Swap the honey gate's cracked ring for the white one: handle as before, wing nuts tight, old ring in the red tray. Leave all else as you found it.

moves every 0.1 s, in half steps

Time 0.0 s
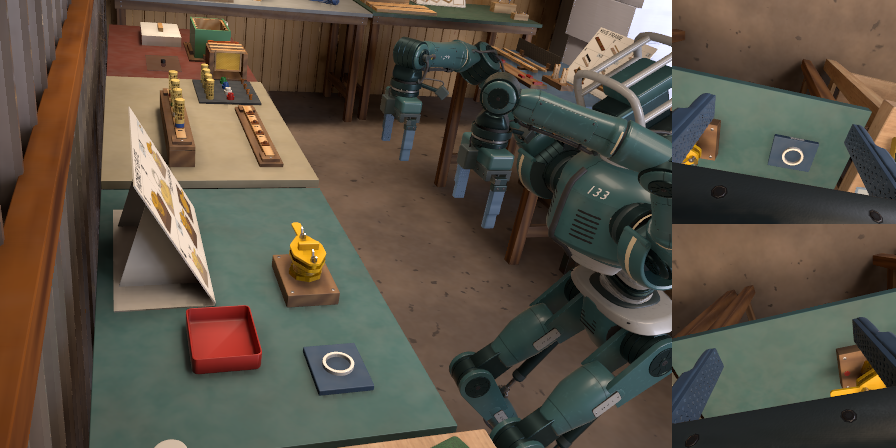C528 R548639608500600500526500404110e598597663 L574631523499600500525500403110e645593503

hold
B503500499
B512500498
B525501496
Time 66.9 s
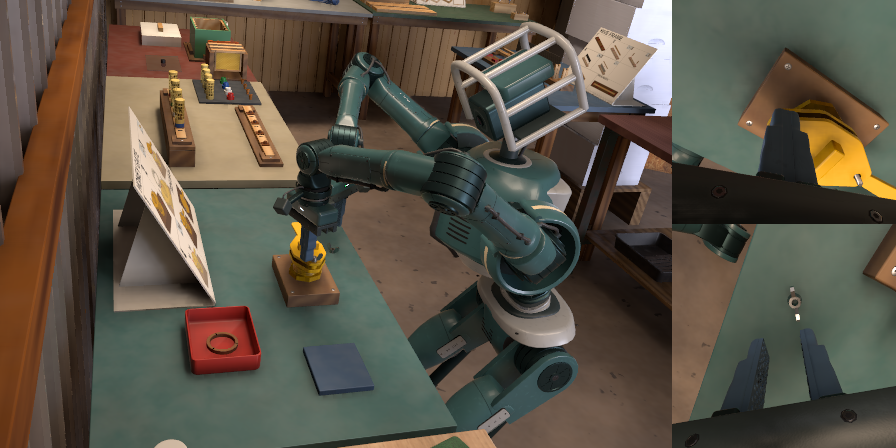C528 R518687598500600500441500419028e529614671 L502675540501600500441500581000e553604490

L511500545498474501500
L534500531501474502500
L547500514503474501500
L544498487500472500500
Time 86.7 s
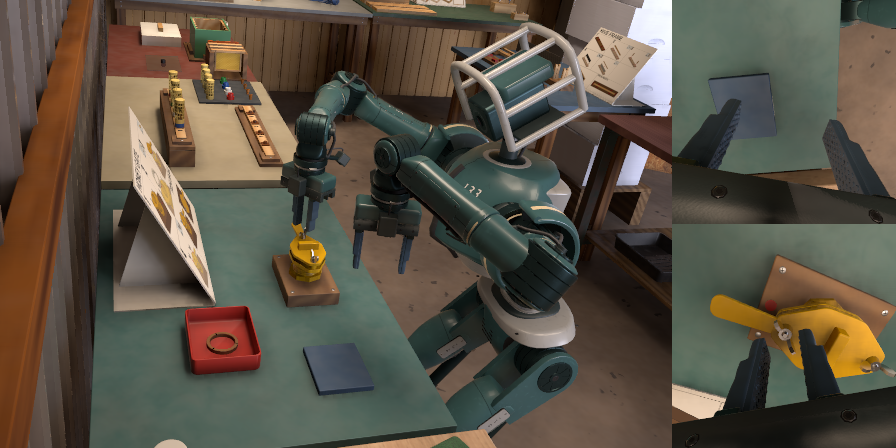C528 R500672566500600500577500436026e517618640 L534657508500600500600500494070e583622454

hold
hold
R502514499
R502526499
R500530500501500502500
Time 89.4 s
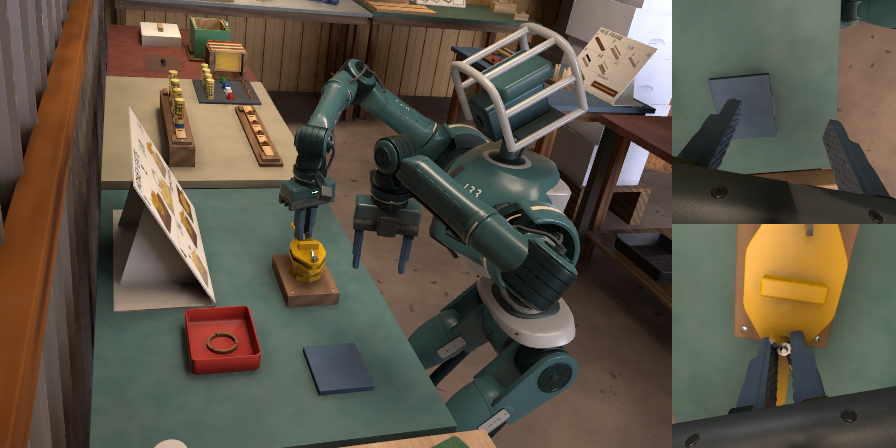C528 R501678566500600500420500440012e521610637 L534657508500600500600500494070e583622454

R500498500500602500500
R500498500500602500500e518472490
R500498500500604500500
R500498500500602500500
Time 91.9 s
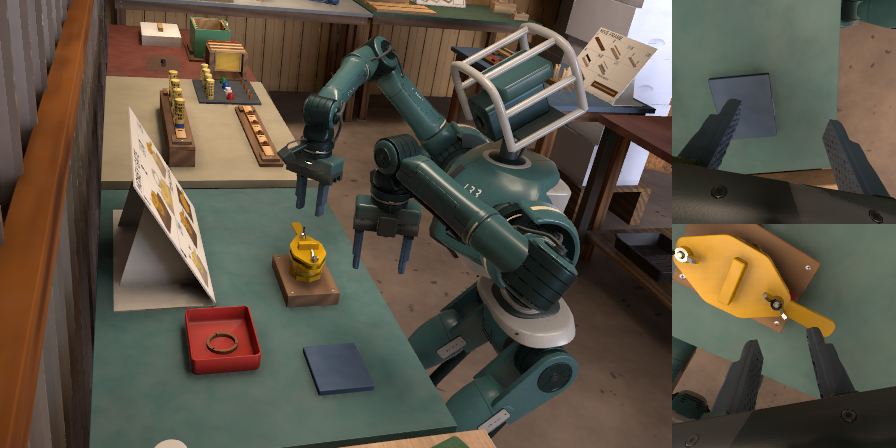C528 R503664570500600500416500554038e532596642 L534657507500600500600500494070e583622454

R536472589
R534476581
R529480568e533494565
R520488546e524496540
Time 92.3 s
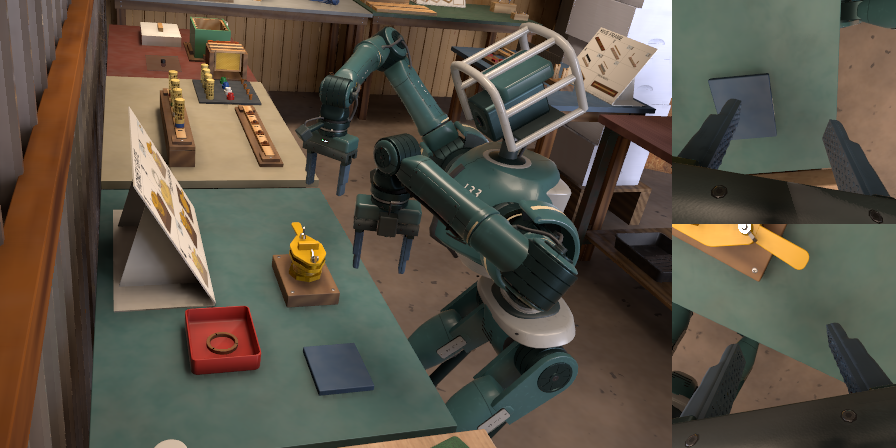C528 R511658590499600499416500554070e540594659 L534657508500600500600500494070e583622454

R510496522
hold
hold
hold
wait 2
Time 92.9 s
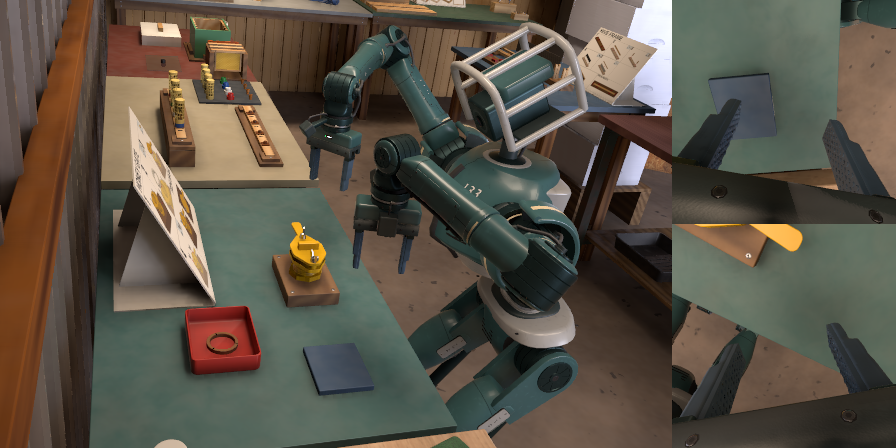C528 R512657592499600500416500554070e541594662 L534657508500600500600500494070e583622454

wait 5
R498500501
hold
hold
hold
hold
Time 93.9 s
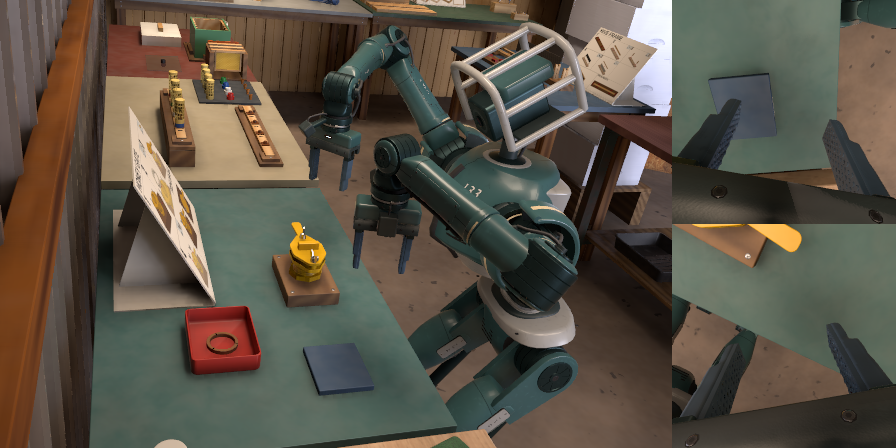C528 R512657593499600500416500554070e541594662 L534657508500600500600500494070e583622454

hold
hold
hold
hold
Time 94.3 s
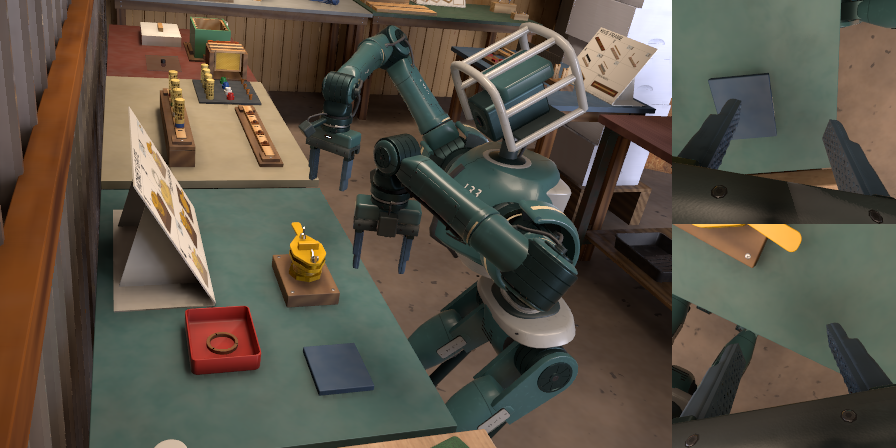C528 R512657593499600500416500554070e541594662 L534657508500600500600500494070e583622454

done
